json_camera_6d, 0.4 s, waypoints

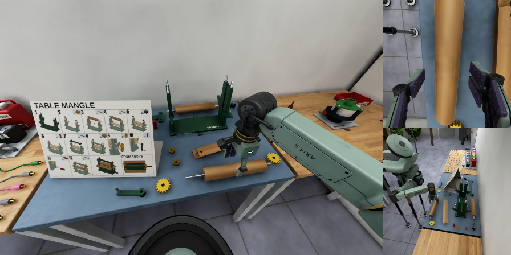R 160 132 500, -1 73 68, -20 -67 72, 72. Base. Camera 515, 0 -73 -68
{"arm": {"position": [0.160, 0.132, 0.500], "rotation": [-0.980, 0.130, -0.150, -0.199, -0.666, 0.719], "gripper": 0.072}, "base": [0.000, 0.000, 0.000]}

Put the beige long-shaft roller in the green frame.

{"arm": {"position": [0.172, 0.163, 0.532], "rotation": [-0.980, 0.134, -0.147, -0.199, -0.668, 0.717], "gripper": 0.072}, "base": [0.000, 0.000, 0.000]}
